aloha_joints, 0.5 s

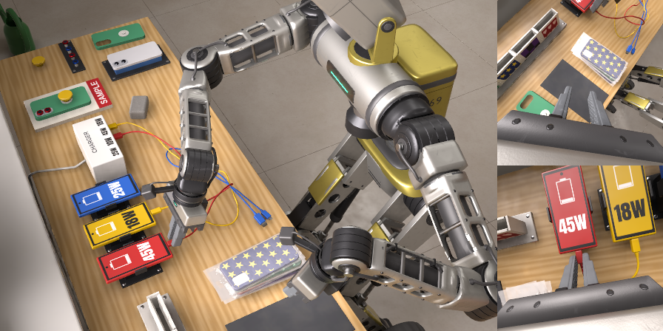R joints 81 3 -90 75 -117 81 70, 519 51 805, 33 1 -94, 7 -100 1, 11. L joints 7 68 17 119 97 -98 150, 363 332 925, 23 -41 -88, -87 -50 0, 32. Torso joints 309. Base. Camera 676 941 1965, -24 -64 -73, -92 38 -3
[0.125, 1.186, 0.303, 2.071, 1.696, -1.711, 2.610, 0.29, 1.411, 0.057, -1.563, 1.317, -2.046, 1.419, 1.220, 0.10, 0.309, 0.000, 0.000, 0.000]

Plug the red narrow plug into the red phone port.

[0.124, 1.185, 0.306, 2.072, 1.696, -1.712, 2.611, 0.29, 1.408, 0.076, -1.562, 1.360, -2.061, 1.418, 1.251, 0.00, 0.310, 0.000, 0.000, 0.000]
